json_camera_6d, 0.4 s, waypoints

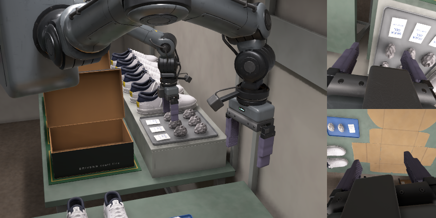R 187 93 957, 0 91 42, 52 35 -78, 94. L 29 19 1735, 6 93 36, -30 -33 90, 94. Base. Camera 1004, 0 -91 -42
{"right": {"position": [0.187, 0.093, 0.957], "rotation": [0.856, -0.217, 0.470, 0.517, 0.354, -0.779], "gripper": 0.094}, "left": {"position": [0.029, 0.019, 1.735], "rotation": [-0.953, 0.157, -0.261, -0.299, -0.327, 0.897], "gripper": 0.094}, "base": [0.000, 0.000, 0.000]}

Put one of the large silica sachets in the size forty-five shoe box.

{"right": {"position": [0.186, 0.093, 0.957], "rotation": [0.856, -0.216, 0.470, 0.517, 0.354, -0.779], "gripper": 0.094}, "left": {"position": [0.017, -0.010, 1.758], "rotation": [-0.961, 0.115, -0.252, -0.277, -0.400, 0.874], "gripper": 0.094}, "base": [0.000, 0.000, 0.000]}
